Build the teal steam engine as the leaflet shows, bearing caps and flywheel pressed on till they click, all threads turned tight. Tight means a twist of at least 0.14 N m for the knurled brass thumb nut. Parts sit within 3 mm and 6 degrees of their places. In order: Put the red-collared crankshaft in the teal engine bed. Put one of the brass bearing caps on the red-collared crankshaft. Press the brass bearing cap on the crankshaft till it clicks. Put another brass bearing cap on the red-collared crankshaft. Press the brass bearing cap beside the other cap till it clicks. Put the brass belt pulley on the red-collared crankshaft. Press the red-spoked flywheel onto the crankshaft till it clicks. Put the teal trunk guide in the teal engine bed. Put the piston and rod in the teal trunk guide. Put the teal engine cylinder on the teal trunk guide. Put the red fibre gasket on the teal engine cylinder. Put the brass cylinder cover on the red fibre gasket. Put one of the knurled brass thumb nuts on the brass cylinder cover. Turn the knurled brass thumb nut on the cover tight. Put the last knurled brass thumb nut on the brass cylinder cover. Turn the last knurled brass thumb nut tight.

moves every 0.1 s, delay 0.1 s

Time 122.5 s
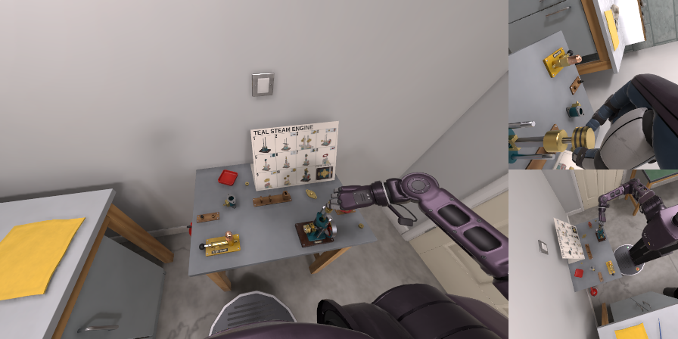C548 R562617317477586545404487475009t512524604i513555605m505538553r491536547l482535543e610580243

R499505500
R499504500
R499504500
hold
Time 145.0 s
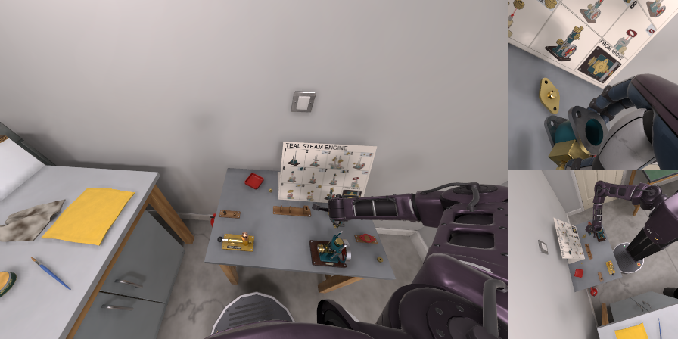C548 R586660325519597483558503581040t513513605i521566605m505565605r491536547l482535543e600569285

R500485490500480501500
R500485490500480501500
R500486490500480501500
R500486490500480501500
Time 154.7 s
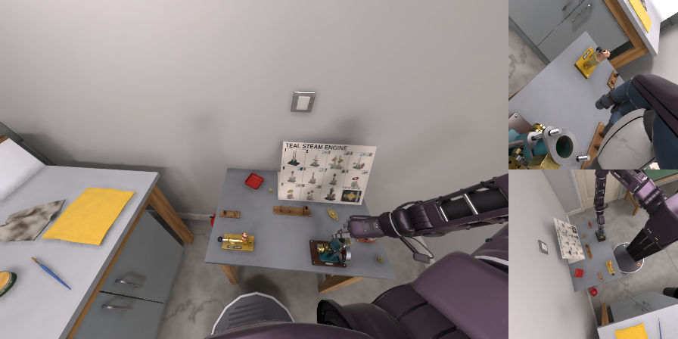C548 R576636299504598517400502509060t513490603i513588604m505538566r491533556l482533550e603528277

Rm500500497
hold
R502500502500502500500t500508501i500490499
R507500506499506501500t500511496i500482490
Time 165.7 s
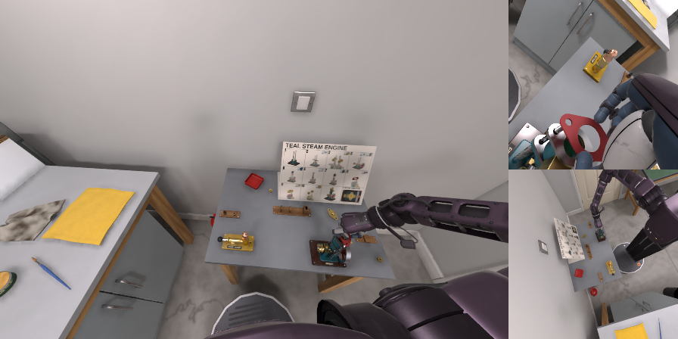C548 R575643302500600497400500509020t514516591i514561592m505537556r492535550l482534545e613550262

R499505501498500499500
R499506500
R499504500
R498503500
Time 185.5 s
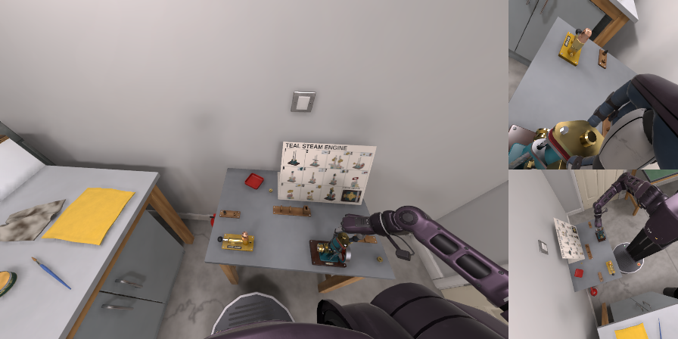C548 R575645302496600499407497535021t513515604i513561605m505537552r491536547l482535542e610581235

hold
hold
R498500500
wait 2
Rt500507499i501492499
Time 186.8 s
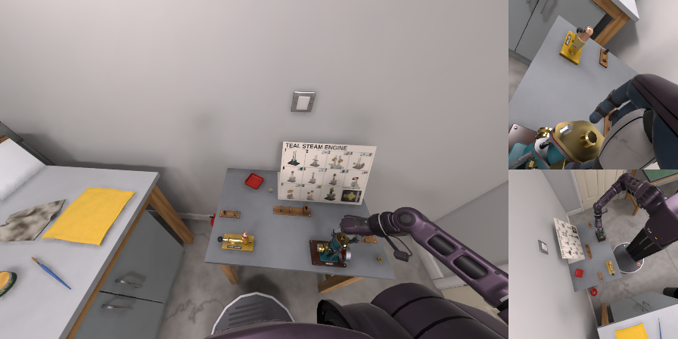C548 R575647302496600499407497535031t513508604i513569606m505536555r492535548l482534543e609582235

R499494500m500500504r500500504
R499484500m500501503r500500504l501500501
R499475500m500501502
R499472500l500500501
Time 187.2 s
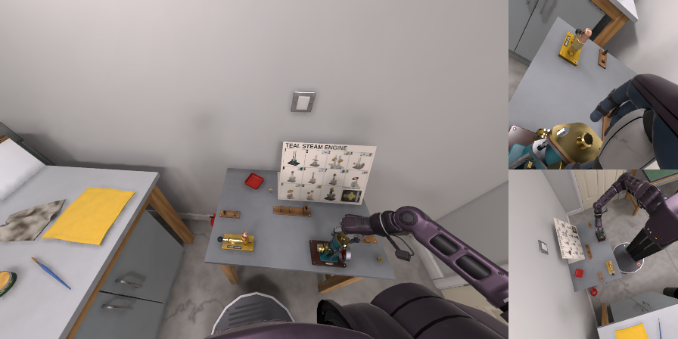C548 R575644302496600499407497536031t513509604i513570606m505536561r492534554l482533547e610581234

R499478500l500500501
R499489500l500500501
R499497500l500500501
Rl500500501
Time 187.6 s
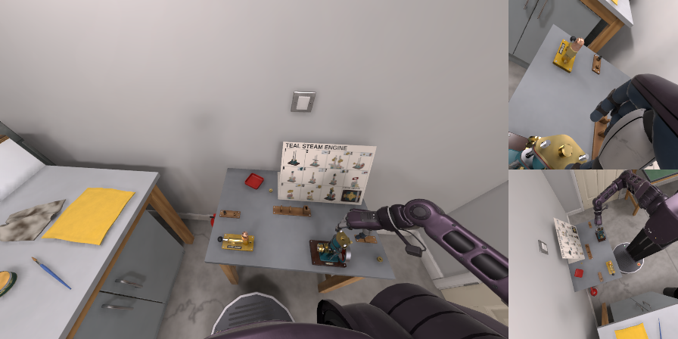C548 R575636302496600499407497536032t513509604i513570606m505537562r492534555l482533548e611579233

Rl500500501
R497501503
R488504514501502499500l501500501e503495516
R478508527502505498500e505491530
R473510534503506497500
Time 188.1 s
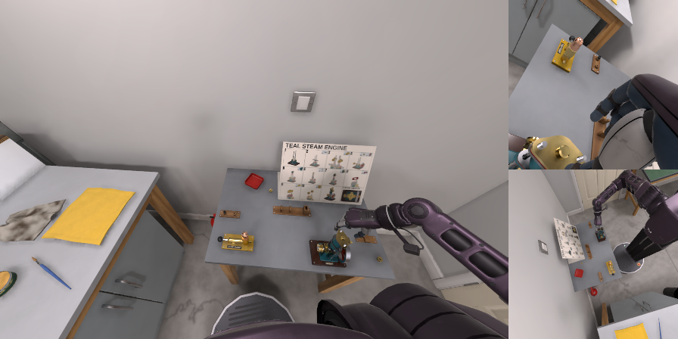C548 R574636304497600500407497536032t513509604i513570606m505537562r492534555l482533549e611578236

R472511535504507497500
R473510534504507497500e495505535
R474509532504507498500
R482505522
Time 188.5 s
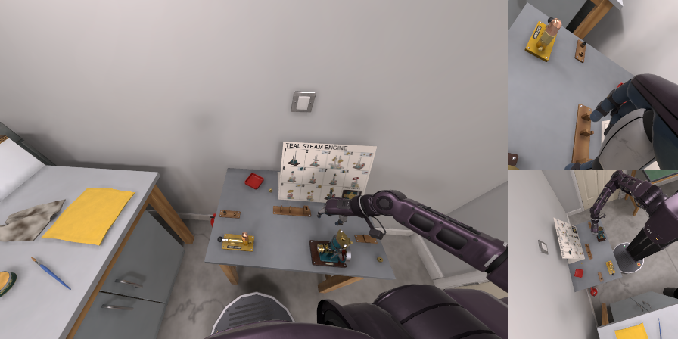C548 R564641317501600503410500545032t513509604i513570606m505537562r492534555l482533550e612575251

R491502509502502499500
hold
hold
hold
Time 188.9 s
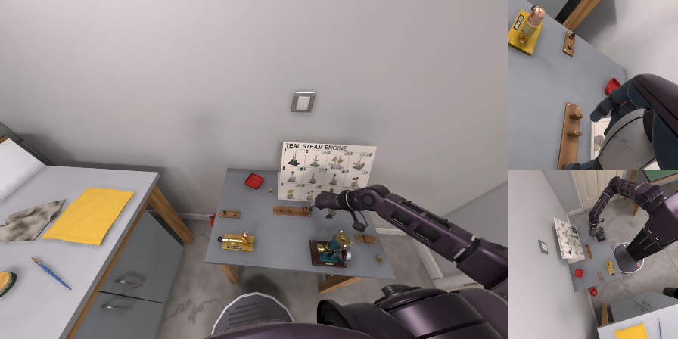C548 R559642323503600506412500548032t513509604i513570606m505537562r492534555l482533550e609581255

R498502500
R499509500e500508500
R499517500e500516500
R499524500e500523500
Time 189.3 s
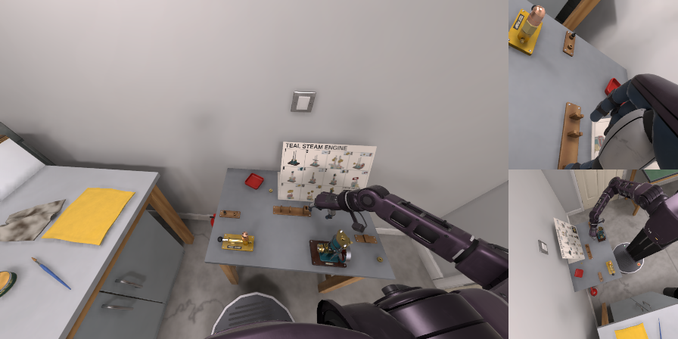C548 R559643323503600506412500548032t513509604i513570606m505537562r492534555l482533550e609582255

R499525500e499524500
R499523500e500522500
R499519500e501520500
R499513500e502515500
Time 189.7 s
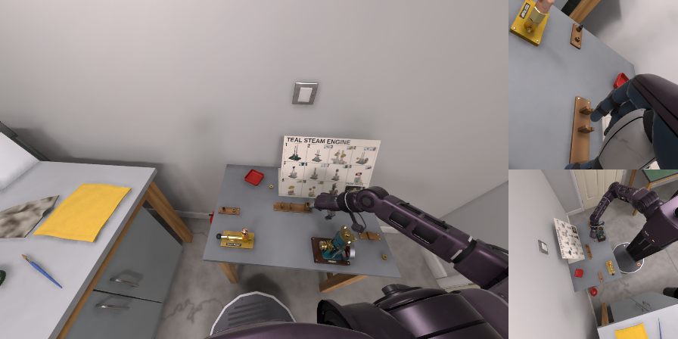C548 R559644323503600506412500548032t513509604i513570606m505537562r492534555l482533550e608582255

hold
hold
hold
hold
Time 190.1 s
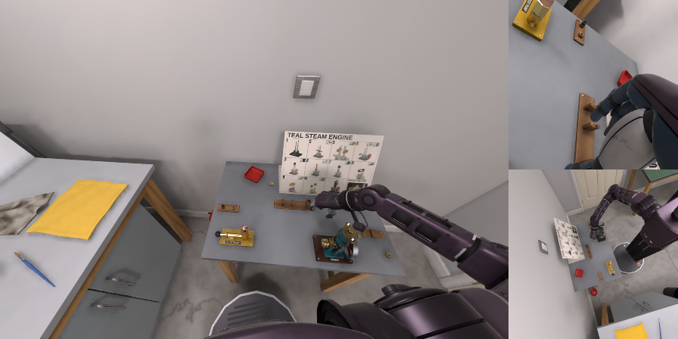C548 R559642323503600506412500548032t513509604i513570606m505537562r492534555l482533550e609580255

hold
R491504509501502499500t500505500i500491500
R483509520502505498500
R474514532503508497500t500505500i500495500
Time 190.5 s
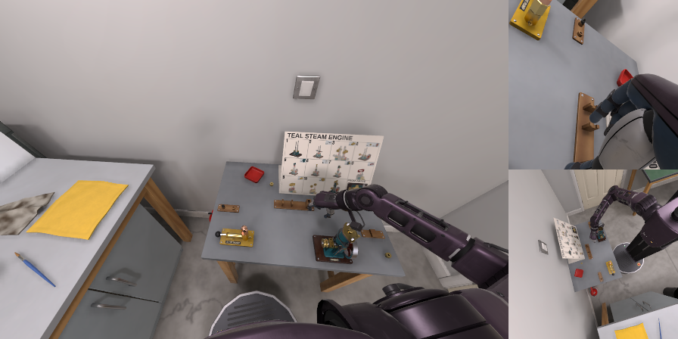C548 R557643325504600507413500550027t513511604i513565606m505537562r492534555l482533550e608582256

R468517539504510496500t500504500i500497500
R464518543505510496500t500504500
R464518544506510495500t500504500
R464518544506511495500t500508499i501491498m500500499
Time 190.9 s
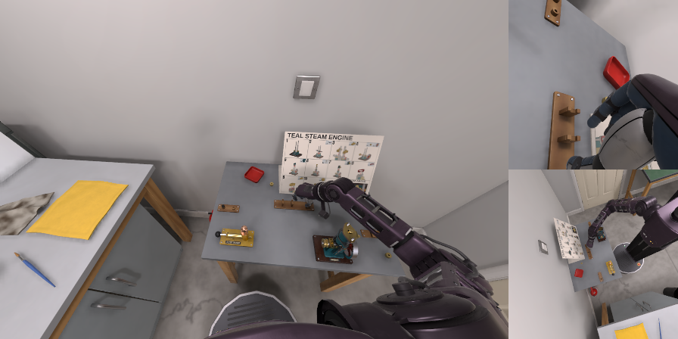C548 R545650341510599511420501560020t513516604i513561606m505537562r492534555l482533550e595599265

R464518544506511495500t500502500i500500499m500500501
R465519544506511495500m500500501
R467519544506511495500i499504501m500500501
R470520546506511496500
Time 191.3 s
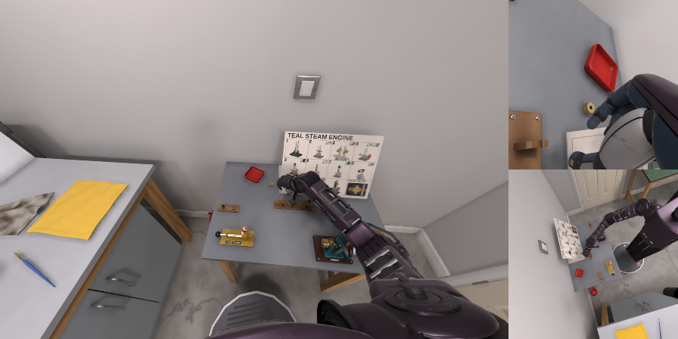C548 R532658359519597515430502572016t513519604i513560605m505537563r492534555l482533550e576610277

R474520546506510496500
R480517539505509496500
R486514530504507496500
R493508517
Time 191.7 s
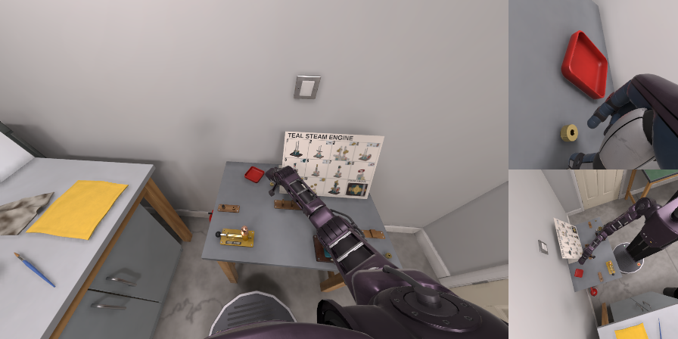C548 R523665376526595518441500581017t513519604i513561606m505537563r492534555l482533550e554611289

hold
hold
hold
hold
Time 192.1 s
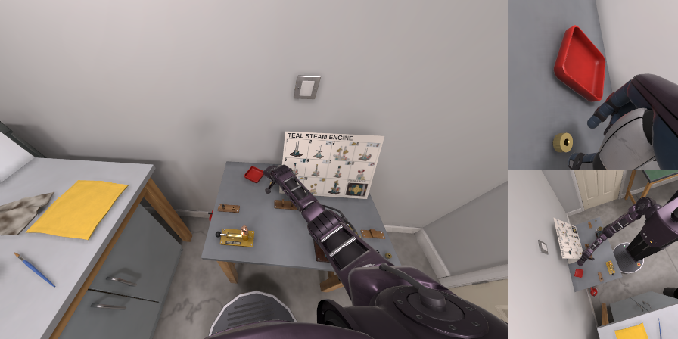C548 R522667379527594519442500582017t513519604i513561606m505537563r492534555l482533550e548609293

R499500499
hold
R499500498
hold
hold
R500499499
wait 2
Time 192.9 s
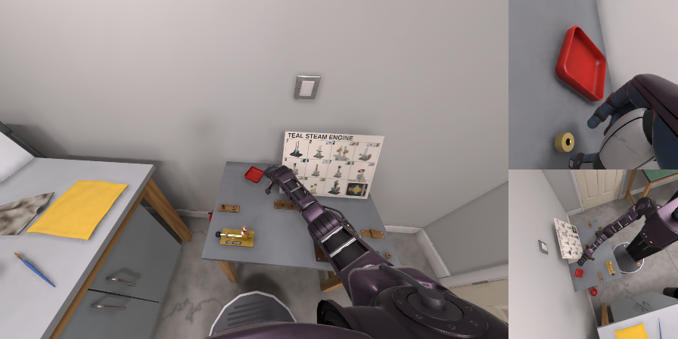C548 R522667379527594519442500582017t513519604i513561606m505537563r492534555l482533550e549610292

R500506499
R500512499
R499516499
R499515500501501500500
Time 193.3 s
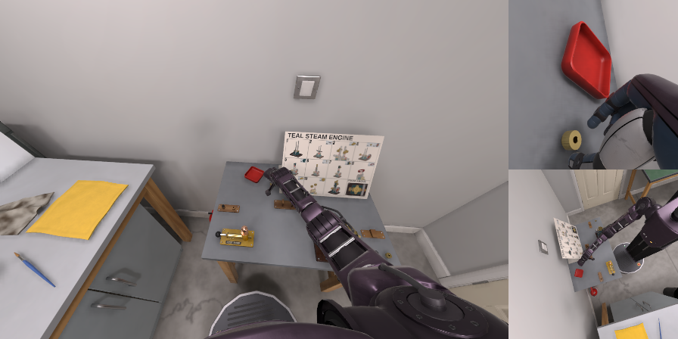C548 R522670379528594519442500582017t513519604i513561606m505537563r492534555l482533550e548610293

R500509499
R500503499
hold
Rt500505500i500494500
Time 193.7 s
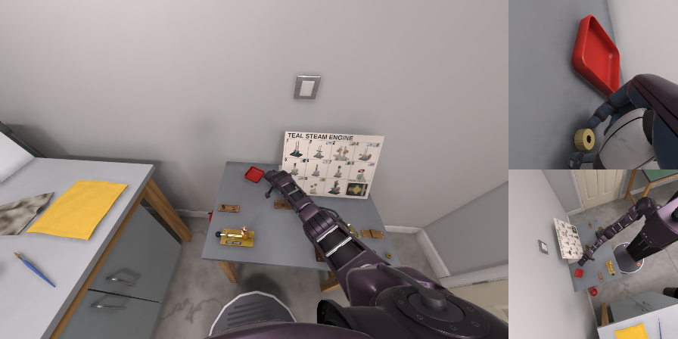C548 R522674379528594520443499582017t513519604i513561606m505537563r492534555l482533550e545609293

hold
Rt499505500i500493500
Rt500504500i501493500
Rt500504500i501493500
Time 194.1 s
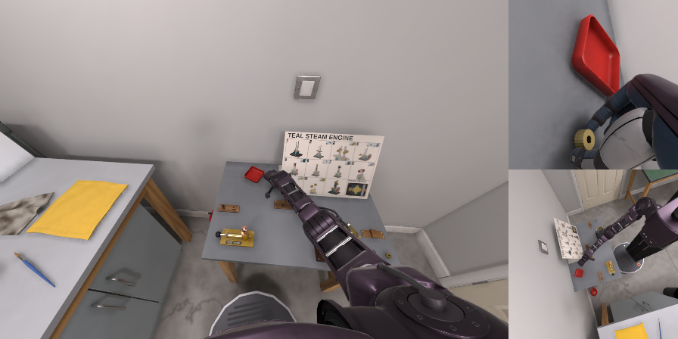C548 R522674379528594520443499582009t513523604i513554606m505537563r492534555l482533550e545609293

Rt500504500i500496500
Rt501505499i501493498m500500499
Rt501510497i502488496m500500497r500500498l500500498
R499498499t502515494i503484493
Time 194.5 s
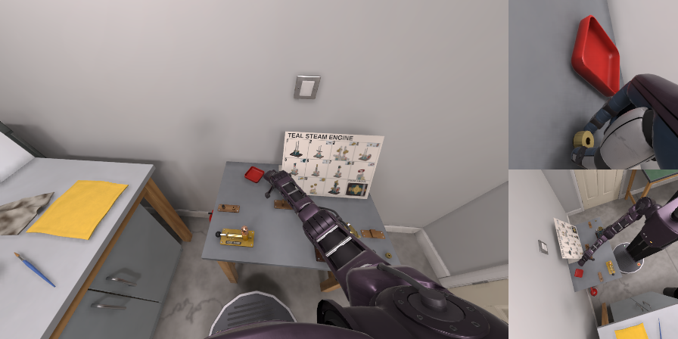C548 R522674379528594520443499582007t513524605i513551606m505537562r492534555l482533550e545609293

R499492499i502485494m500500497r500500498
R500485500t501517495i502484494m500500497r500500498l501500498
R500481499r500500498
R500481499m500500497r500500498l500500498
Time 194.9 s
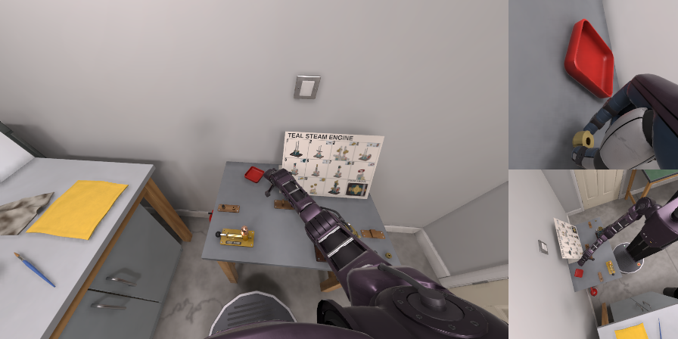C548 R522670379528594520443499582006t513525604i513550606m505537558r492534552l483533547e547610293

R499488499
Rt501516495m500500497r500500498l500500498
hold
hold
Rm500500498r500501498l500501499
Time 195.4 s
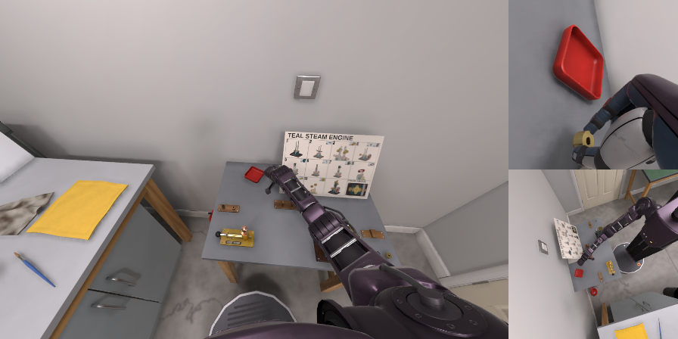C548 R522666379528594520443499582006t513525604i513551606m505537554r492534549l482533544e549610292

hold
hold
R499498500
Rm500501499r500501499l500501499
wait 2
R500498499
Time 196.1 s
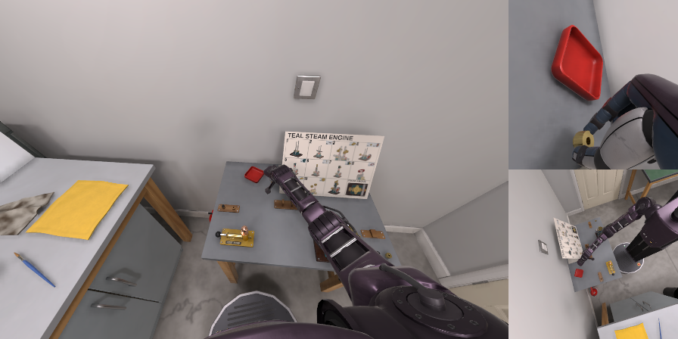C548 R522666379528594520443499582006t513525604i513551606m506538552r492536548l482535543e549610292

R500492499e501494500
R500485499e500486500
R499477499e500479500
R499472498e502477500
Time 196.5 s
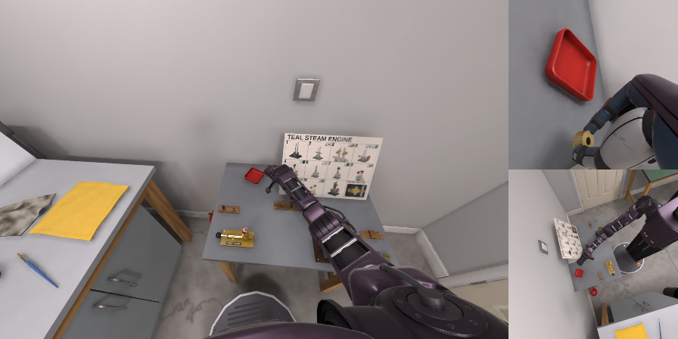C548 R522665379528594520443499582006t513525604i513551606m506538552r492536547l482535543e549611292

R499470499e503476500
R500474499e501477500
R499476499e500477500
R499478499e499478500
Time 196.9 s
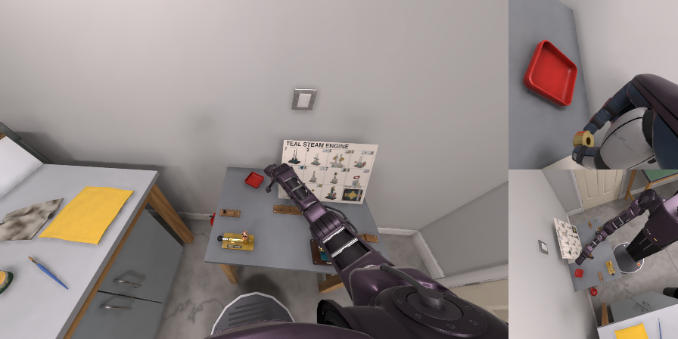C548 R522664379528594520443499582006t513525604i513551606m506538552r492536547l482535543e550611292

R499477499e500477500
R499477499e500477500
R500476499e500477500
R500478499e499477500
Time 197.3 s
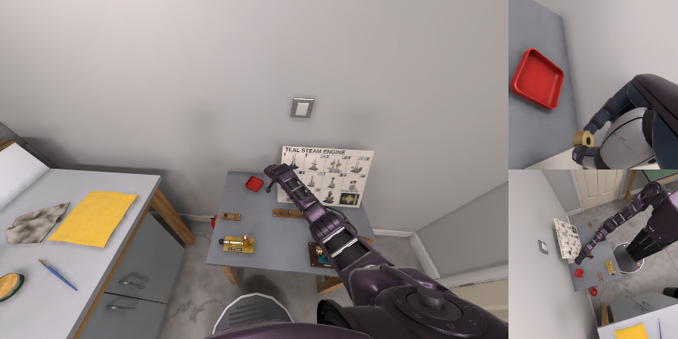C548 R522664379528594520443499582006t513525604i513551606m506538552r492536547l482535543e550611292

R499483499e498477501
R499491499e498485501
hold
hold
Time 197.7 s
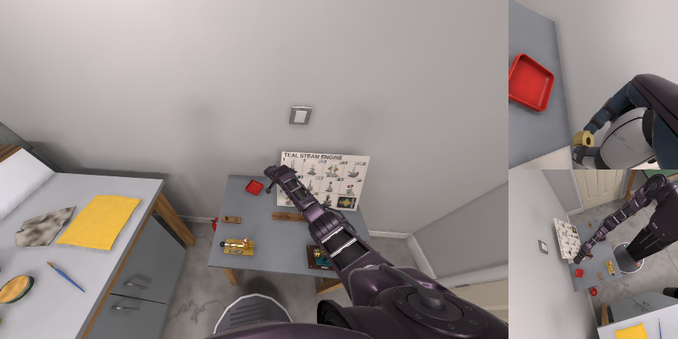C548 R522666379528594520443500582006t513525604i513551606m506538552r492536547l482535543e549610292

hold
R499498499
hold
hold
Re507496504
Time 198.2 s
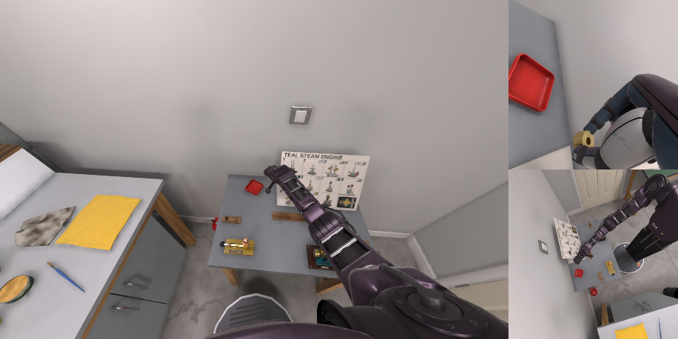C548 R522666379528594520443499582006t513525604i513551606m506538552r492536547l482535543e549610292

Re512491507
Re514488509
Re512488509
Re511488509
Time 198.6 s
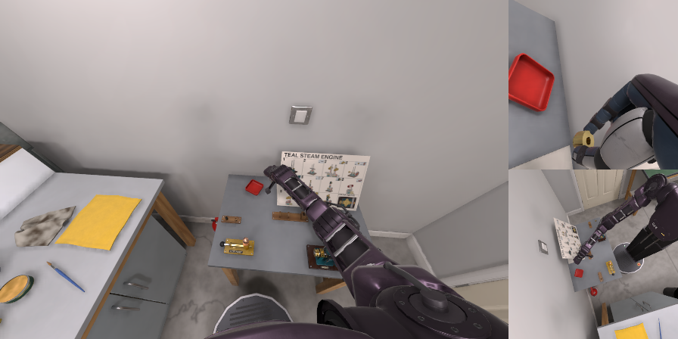C548 R522666379528594520443499582006t513525604i513551606m506538552r492536547l482535543e552607294

hold
hold
Re502497502
hold
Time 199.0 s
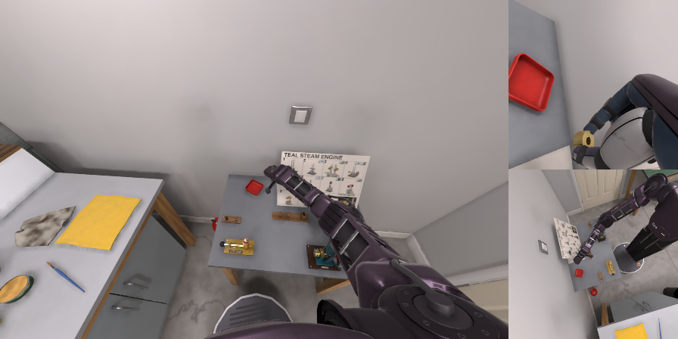C548 R522666379528594520443499582006t513525604i513551606m506538552r492536547l482535543e555604297

hold
hold
R507497489500496500500
R515495478500491500500
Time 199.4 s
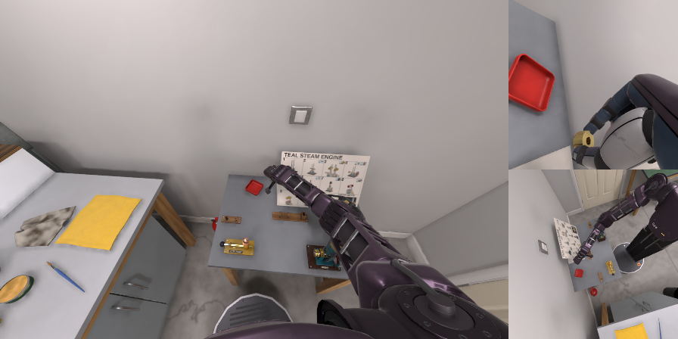C548 R522666379528594520443499582006t513525604i513551606m506538552r492536547l482535543e556603297

R525493466500486500500
R530490458500483500500
R533490453500481500500
R532490453499481501500
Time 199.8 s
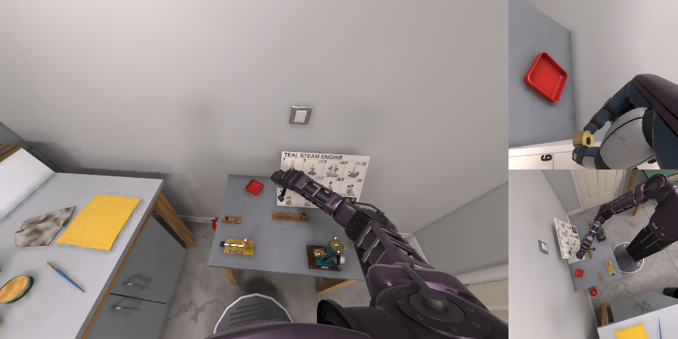C548 R531663368524594525430499571006t513525604i513551606m506538552r492536547l482535543e574602289

R533490453499481501500
R532490454499481501500
R533490453499481500500
R532491454499482500500
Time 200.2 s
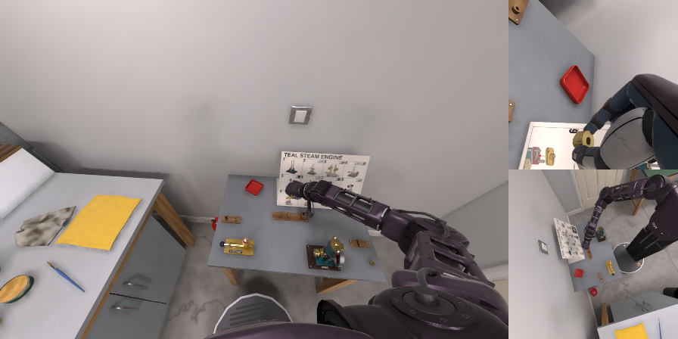C548 R544659350516594530414499551006t513525604i513551606m506538552r492536547l482535543e594591278

R532491456499482501500
R530491458499483501500
R530491458500483500500
R531491456500482500500
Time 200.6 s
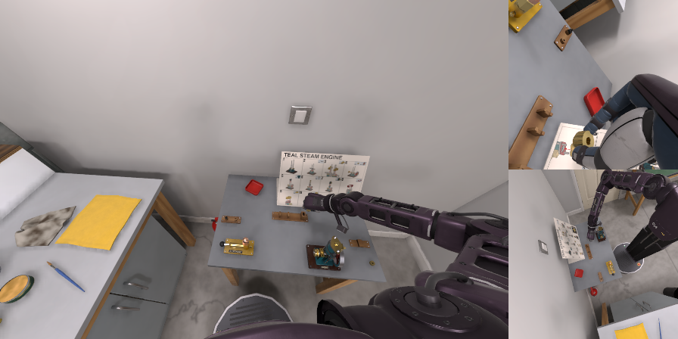C548 R557656332508594532404499528006t513525604i513551606m506538552r492536547l482535543e606575270

R532490455500481501500
R531490456500481501500
R527495462500483501500
R521504472500487501500
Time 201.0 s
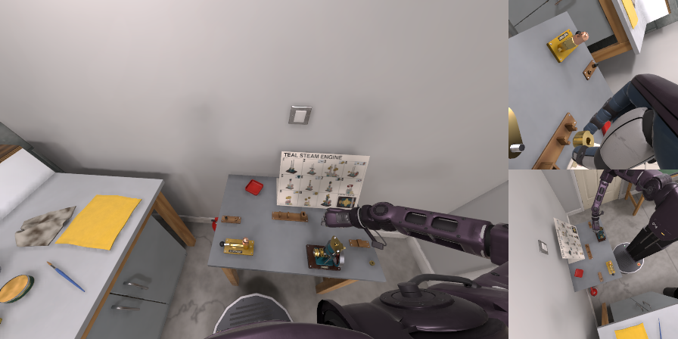C548 R570652315500594533400499503006t513525604i513551606m506538552r492536547l482535543e612563261

R512507484500492500500
R505504493
hold
R499500499499500500500
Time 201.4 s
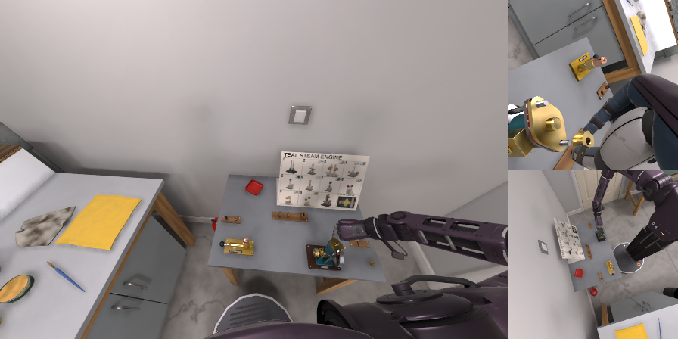C548 R575654307495594533400498491006t513525604i513551606m506538552r492536547l482535543e613559259

hold
hold
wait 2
R499500501
hold
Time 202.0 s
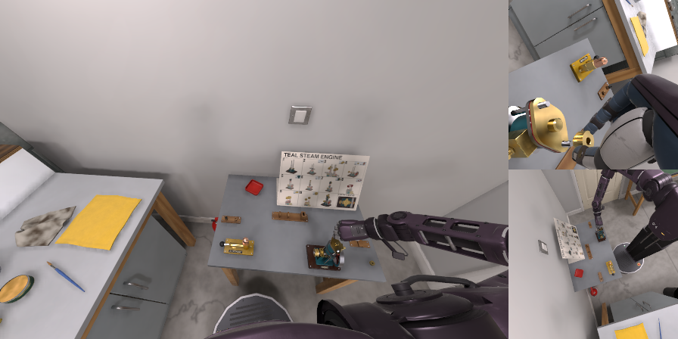C548 R576654306495594533400498490006t513525604i513551606m506538552r492536547l482535543e613559259

hold
hold
R498502501
R498505501
R498506501500501501500
